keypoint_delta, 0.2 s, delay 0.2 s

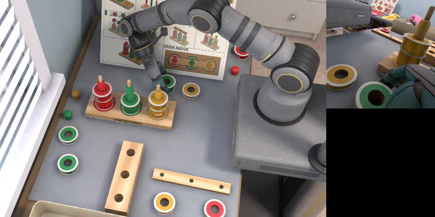R 28 1059 821, 50 87 1, 1 0 -100, 51, tips 14 7 105, 20 71 105, 5 71 105. Base. Camera 1848, 1 83 56, 100 -2 0

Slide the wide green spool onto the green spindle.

R499475502505500480498500510t500513499i500495500m500492499 B500500500
